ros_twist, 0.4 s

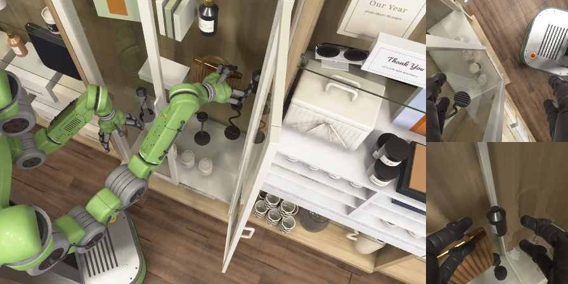R 750 110 1187, 82 30 -48, 28 -95 -11, 61, tips 18 -39 146, 18 39 146, -18 39 146, -18 -38 146. L 342 201 915, 13 -8 -99, -97 -24 -11, 126, tips 18 74 147, 18 -74 147, -18 -74 147, -18 74 147. Camera 385 -517 2237, 18 39 -90, 93 -36 3

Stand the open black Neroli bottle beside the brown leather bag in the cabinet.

right_twist: {linear: {x: 0.017, y: 0.009, z: 0.008}, angular: {x: 0.00, y: -0.03, z: -0.01}}
right_gripper: {position: 0.061}
right_thumb: {thumb_x: 0.000, thumb_y: 0.000, thumb_z: 0.000}
right_index: {index_x: 0.000, index_y: 0.000, index_z: 0.000}
right_middle: {middle_x: 0.000, middle_y: 0.000, middle_z: 0.000}
right_ring: {ring_x: 0.000, ring_y: 0.000, ring_z: 0.000}
left_twist: {linear: {x: 0.000, y: 0.000, z: 0.000}, angular: {x: 0.00, y: 0.00, z: 0.00}}
left_gripper: {position: 0.126}
left_thumb: {thumb_x: 0.000, thumb_y: 0.000, thumb_z: 0.000}
left_index: {index_x: 0.000, index_y: 0.000, index_z: 0.000}
left_middle: {middle_x: 0.000, middle_y: 0.000, middle_z: 0.000}
left_ring: {ring_x: 0.000, ring_y: 0.000, ring_z: 0.000}
